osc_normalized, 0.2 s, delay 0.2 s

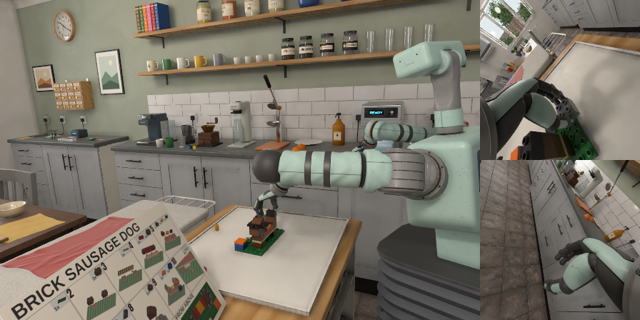R 488 -323 996, 3 1 -100, 90 -43 2, 40, tips 13 13 104, 20 66 105, 5 66 105. L 562 171 905, 0 0 -100, -95 -32 0, 27, tips 13 -21 104, 20 -59 105, 5 -60 105. Base. Camera -249 1011 1385, 73 -65 -22, -67 -74 -6

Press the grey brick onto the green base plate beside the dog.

[0.000, 0.000, 0.000, 0.000, 0.000, 0.000, -0.01, 0.000, 0.000, 0.000, 0.000, 0.000, 0.000, 0.000, 0.000, 0.000, 0.000, 0.022, -0.010, 0.000, 0.000, 0.000, 0.70, 0.000, 0.000, 0.000, 0.000, 0.000, 0.000, 0.000, 0.000, 0.000, 0.000, 0.000, 0.000]
